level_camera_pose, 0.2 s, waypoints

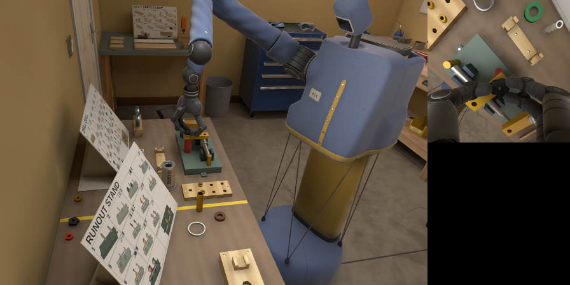R -50 716 1191, 0 100 0, -85 0 52, 22, tips 0 -23 158, 15 21 160, -15 20 160. Base. Camera 845, 4 53 84, 100 -8 0
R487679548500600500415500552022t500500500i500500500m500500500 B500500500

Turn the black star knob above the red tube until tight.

R488679548500600501477499597006t500517491i500484492m500486493 B500500499
